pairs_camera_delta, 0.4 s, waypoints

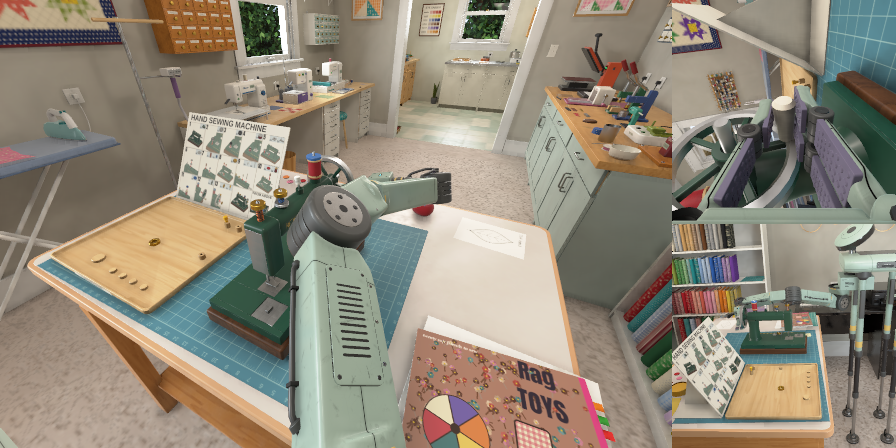R 4 -79 737, -92 1 38, 18 89 41, 18. Base. Head 29 34. Camera 493, 0 -82 -57

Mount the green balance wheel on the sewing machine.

position x=-1 y=+0 z=-1 rotation rx=-0.1 ry=-0.2 rz=+0.0 grip=+14
